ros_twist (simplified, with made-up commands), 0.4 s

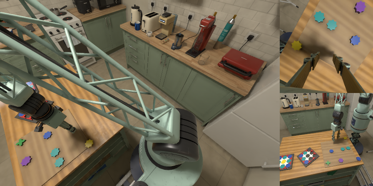R 538 346 78, 2 1 -100, 91 41 2, 61. Base. Camera 33 160 821, 43 -40 -81, -68 -73 0

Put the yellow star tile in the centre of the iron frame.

twist: {linear: {x: -0.221, y: -0.058, z: -0.015}, angular: {x: 0.01, y: 0.00, z: 0.12}}
gripper: {position: 0.061}
cmd_vel: {linear: {x: 0.000, y: 0.000}, angular: {z: 0.000}}
